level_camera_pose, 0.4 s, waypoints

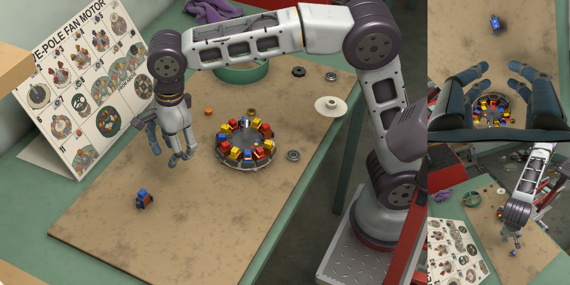R -105 889 890, -3 100 -3, -65 0 76, 33, tips 19 -25 147, 18 25 147, -18 24 146, -18 -24 147. Base. Camera 1005, -1 70 72, 100 1 0
R474722472497600497435500576033t500500500i500500500m500500500r500500500 B500500500

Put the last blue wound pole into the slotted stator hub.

R461729462486597478416500554034m500501500
